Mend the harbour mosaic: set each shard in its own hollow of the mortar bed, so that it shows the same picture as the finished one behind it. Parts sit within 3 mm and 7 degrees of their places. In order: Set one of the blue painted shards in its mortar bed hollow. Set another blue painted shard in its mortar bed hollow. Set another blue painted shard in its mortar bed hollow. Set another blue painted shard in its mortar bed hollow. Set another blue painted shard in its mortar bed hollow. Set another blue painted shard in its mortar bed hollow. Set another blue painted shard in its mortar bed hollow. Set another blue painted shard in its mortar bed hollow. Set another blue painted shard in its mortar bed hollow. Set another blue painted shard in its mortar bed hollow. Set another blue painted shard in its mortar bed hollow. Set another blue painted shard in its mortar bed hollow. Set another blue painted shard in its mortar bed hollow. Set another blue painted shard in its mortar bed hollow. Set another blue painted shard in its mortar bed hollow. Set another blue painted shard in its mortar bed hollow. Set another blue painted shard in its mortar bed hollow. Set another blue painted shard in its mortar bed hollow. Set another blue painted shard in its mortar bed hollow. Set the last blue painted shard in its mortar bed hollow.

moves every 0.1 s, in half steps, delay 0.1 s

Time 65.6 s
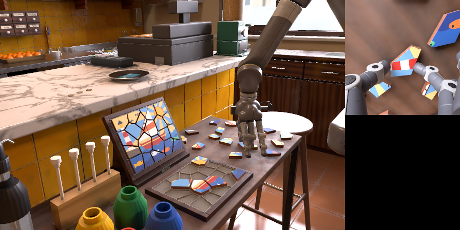C519 R567620515500600500511500401044t500465675i530604672m500532678r470608670e621469502

R493464491i500494503
R482468477500496500500
R465474459500492500500
R448484442500488500500i500498501r500498501
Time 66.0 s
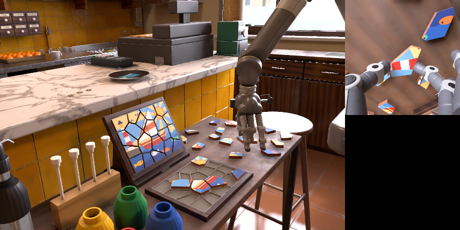C519 R565612512500600500513500401044t500465675i530596676m500532678r470603673e624465498

R431492425500484500500
R419498408500480500500
R413500399500480500500
R410500395500478500500r500498501
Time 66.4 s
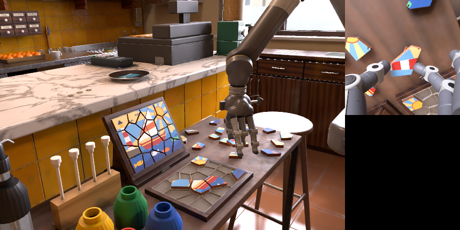C519 R550610497500600500525500403044t500465675i530595677m500532678r470602674e616466495

R410498395498478500500
R410500395498478502500
R410500397500478502500
R410502395500480502500
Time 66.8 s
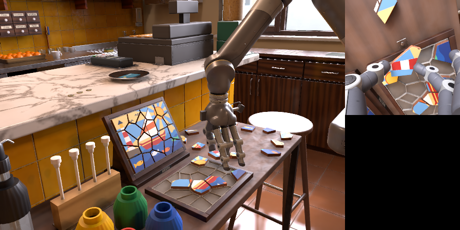C519 R530610474500600500541500409044t500465675i530595677m500532678r470600674e600473490

R410504395500480502500
R410506397500478502500
R417506405500480502500
R430508418500484500500
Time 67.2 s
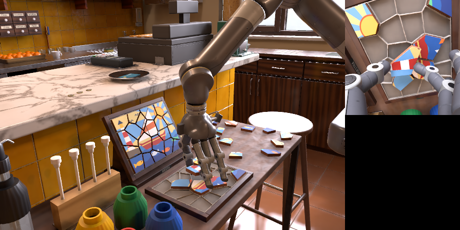C519 R510611451500600500555500416044t500465675i530595677m500532678r470600674e583483482

R445508436500486502500
R459508455498490502500
R474506472498494502500
R487504487
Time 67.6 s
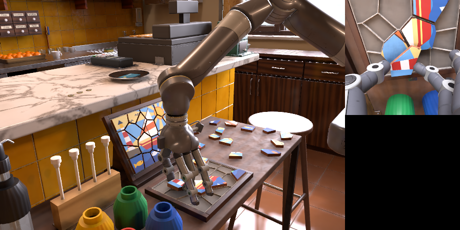C519 R497613436501600500563500423044t500465675i530595677m500532678r470600674e573493474

hold
R500500500500500502500
hold
hold
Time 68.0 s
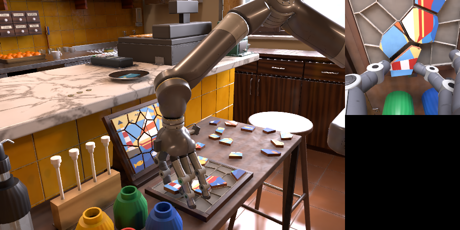C519 R495614434500600500564500423044t500465675i530595677m500532678r470600674e572495473

R502502502
R502504502500502500500
R502506502
R502508500
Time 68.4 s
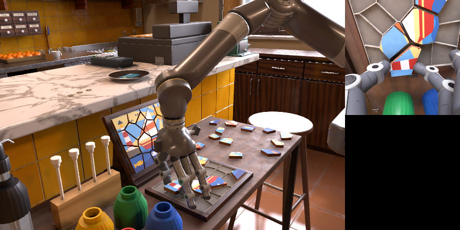C519 R495614434500600500564500423044t500465675i530595677m500532678r470600674e572495473

R500508502
R500506502
R500504500
Rt500504499m500493498r500499500
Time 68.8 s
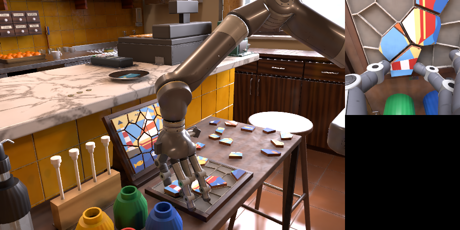C519 R495616435500600500564500423044t500465675i530595677m500532678r470600674e571495473

R500502500t500501500m500498500
Rt500499500m500501500r500501500
Rt500498500m500502500r500501500
Rt500497500m500503500
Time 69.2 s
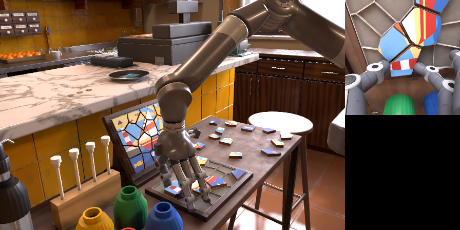C519 R495617435500600500564500423045t500464676i530595677m500533678r470600674e571496473

Rt500497500i500505497m500504500r500504498
Rt500497500i500517491m500504500r500513492
Ri500517491r500517488
Ri500516490r500514489
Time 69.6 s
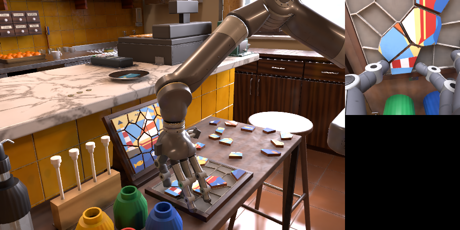C519 R495617435500600500564500423052t500461676i530601674m500536678r470605672e571496473

Ri500511492r500510492
Ri500509493r500509493
Ri500509493
Rr500503497
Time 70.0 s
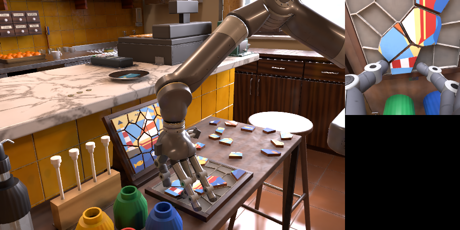C519 R495617435500600500564500423054t500460676i530619662m500538678r470621660e571496473

R500498500i500504496r500501499
R500492500r500501499
R502484500i500504497r500504496
R502480502i500505496r500503497
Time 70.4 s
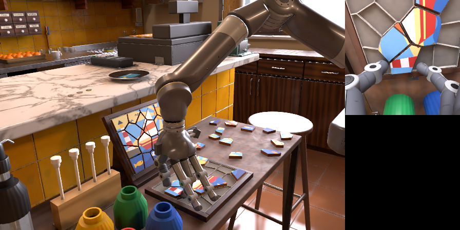C519 R495616435500600500564500423054t500460676i530621660m500538678r470622659e571495473

R504480506500502500500t500498500i500503497m500502500r500503497
R511482517500506500500
R524484534500510500500r500504496
R538488555500514500500i500503497
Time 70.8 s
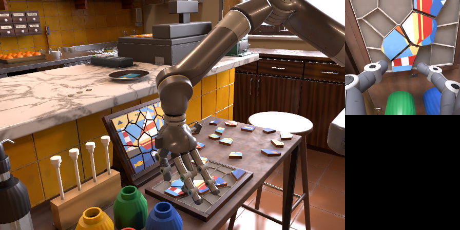C519 R497611437499600500561500421056t500459676i530622659m500539678r470622659e575491475

R551494574500520498500e539466543
R561498593500528498500
R570498608500532500500r500503498
R576498614500532500500
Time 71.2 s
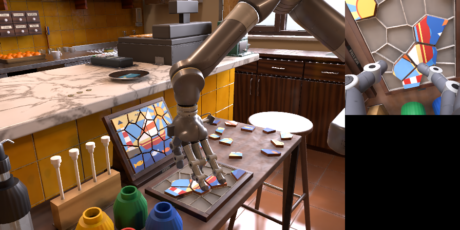C519 R509610455500600500546500411057t500459676i530622659m500539678r470622659e586482485

R578500614500532498500
R578500614500534498500
R578500614500534498500
R577500616500534498500
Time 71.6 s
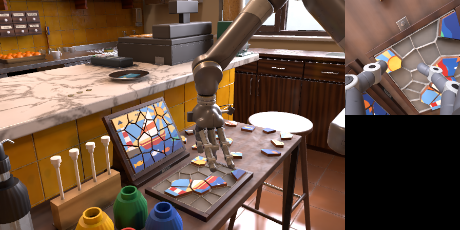C519 R526610480499600500522500403057t500459676i530622659m500539678r470624657e601473493

R577500616500532500500
R578500614500532500500
R578500614500534498500
R576500614500534498500
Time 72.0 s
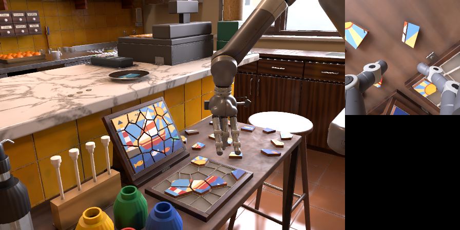C519 R544610505499600500497500400057t500459676i530622659m500539678r470625657e614469499

R575500616500534498500
R577502616500534500500
R578506614502532500500
R576508612502532498500
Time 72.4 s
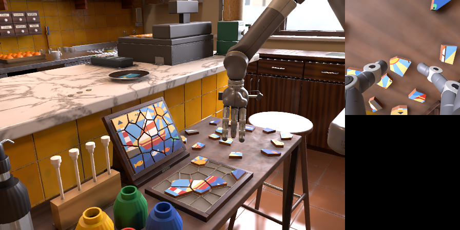C519 R559610527499600499474499403057t500459676i530622659m500539678r470625657e622468503

R574510610500532498500
R565512599500528500500
R556514582502524500500
R542514559502518498500
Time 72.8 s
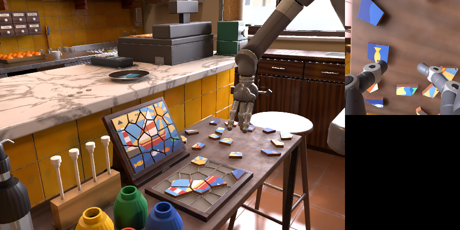C519 R575612551500600499452499412057t500459676i530622659m500539678r470625657e629471511

R527512540502512500500
R514508523502506500500
R505504510
hold
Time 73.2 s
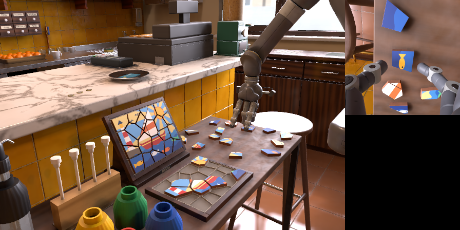C519 R582615561500600500444500417057t500459676i530622659m500539678r470625657e632474515

R500502498500500500500
R500500498
hold
hold
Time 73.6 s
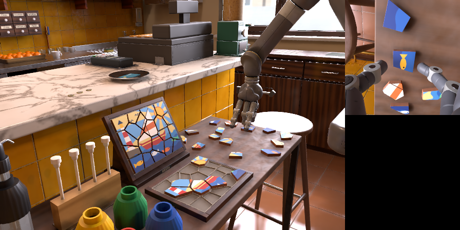C519 R582616561500600500443500417057t500459676i530622659m500539678r470625657e631474515

R500500500
R500502500
R500506498
R500512496
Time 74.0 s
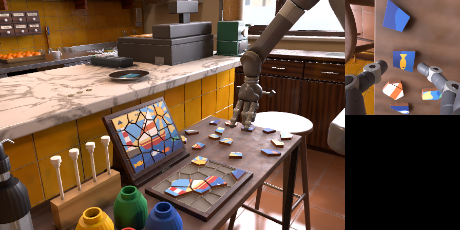C519 R582616561500600500444500417057t500459676i530622659m500539678r470625657e631474515

R500518496
R500520498500498500500
R500518500
R500512500t500501500i500502498m500498500
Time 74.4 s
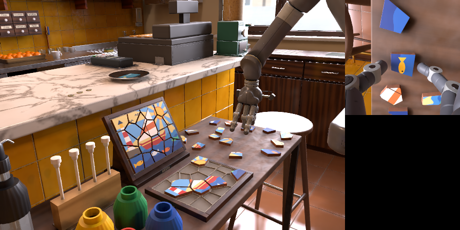C519 R582620560500600500444500417057t500459676i530622659m500539678r470625657e630475517

R500510500t500504500i500500499m500494499r500497503
Rt500501500i500502498m500499500r500501500
Rt500504500i500502498m500495500r500498502
Rt500506499i500499501m500492499r500494505
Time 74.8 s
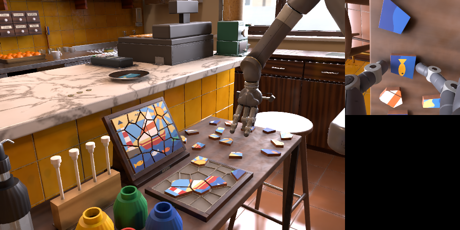C519 R582621560500600500444500417052t500460676i530620661m500536678r470624658e630476518

Ri500495504r500490508
Rt500506499i500493506m500492499r500491507
Rt500506499i500493505m500494499r500494504
Ri500494504r500497502
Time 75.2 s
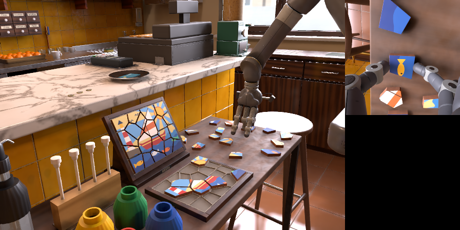C519 R582621560500600500444500417044t500464675i530614666m500531677r470610669e630476518

Rt500506499i500496503m500494499
Rr500502499
R500496498
R500484500i500501499
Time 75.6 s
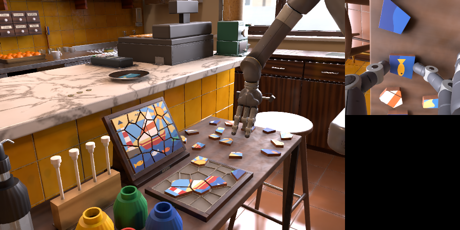C519 R582621560500600500444500417043t500465675i530608670m500531677r470607671e630476518

R498472500
R498464498
R495464488500504500500
R486468473500510500500
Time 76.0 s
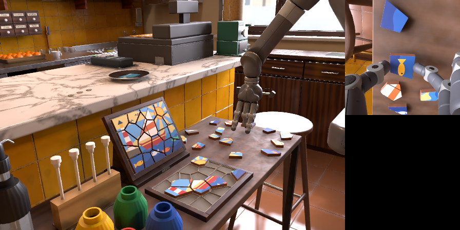C519 R581614559500600500443500418043t500465675i530604673m500531677r470608670e631472514

R476474452498518500500
R463484429498524500500
R453492408500530500500
R442496391498538500500
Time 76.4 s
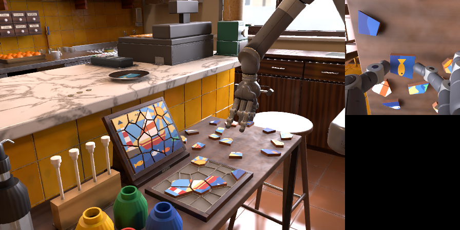C519 R575610547499600500432500427043t500465675i530603673m500531677r470608670e629469508

R435498381498542500500
R433500379498542502500
R431500378498542502500
R431500378498544502500m500492498
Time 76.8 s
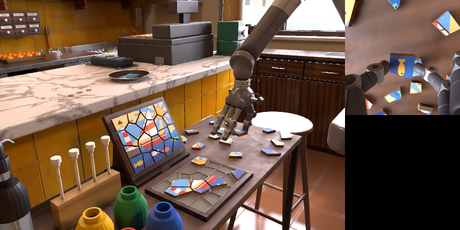C519 R559610518499600499411499455043t500465675i530603673m500531677r470608670e617465493

R431500378498544502500
R433500377498542502500
R433498377500542502500
R433498377500544502500
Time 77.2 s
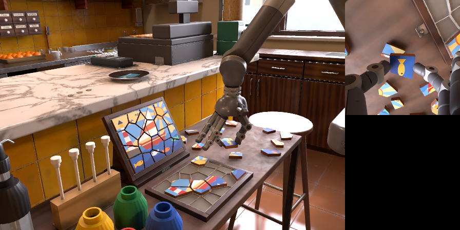C519 R543610491498600500401498487043t500465675i530603673m500531677r470608670e607465480

R435500375498544502500
R437500375498542504500
R439500375500542504500
R444500371500544502500
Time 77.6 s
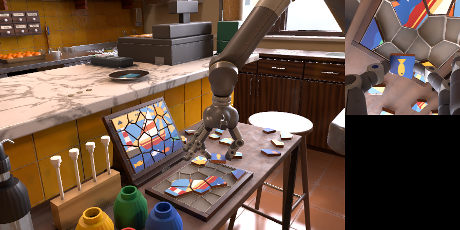C519 R531610467497600500401496516043t500465675i530603673m500531677r470608670e600467470

R448504370500544502500
R450504372500542502500
R457506380500538502500
R466508395500534502500
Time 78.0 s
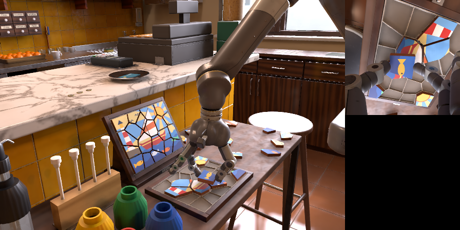C519 R519611439497600502412496547043t500465675i530603673m500531677r470608670e591472454

R474508416500528502500
R483506439500520502500
R491506463500512502500
R495504484
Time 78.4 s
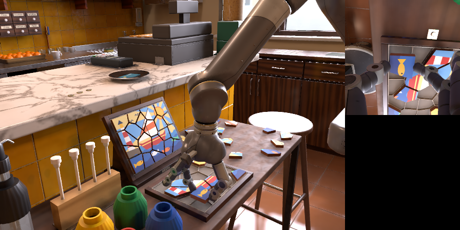C519 R514613422497600504423495563043t500465675i530603673m500531677r470608670e586477442

hold
hold
R500500500
hold
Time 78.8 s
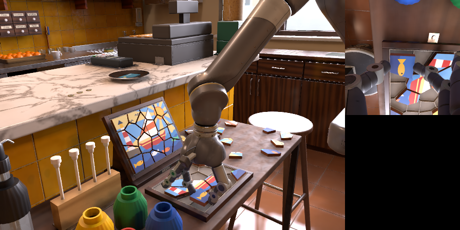C519 R513613421496600504423495564043t500465675i530603673m500531677r470608670e586478440

hold
R500500500500502500500
R502504500500504500500
R502508500
R502510502
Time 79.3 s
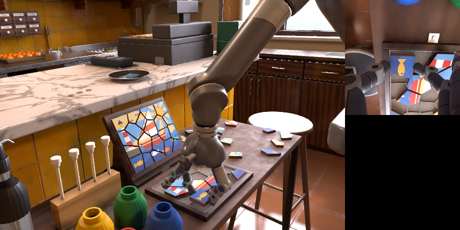C519 R513614421496600504424495565043t500465675i530603673m500531677r470608670e586478440

R500508502
R500508500
hold
R500504500t500504500i500503498m500494499
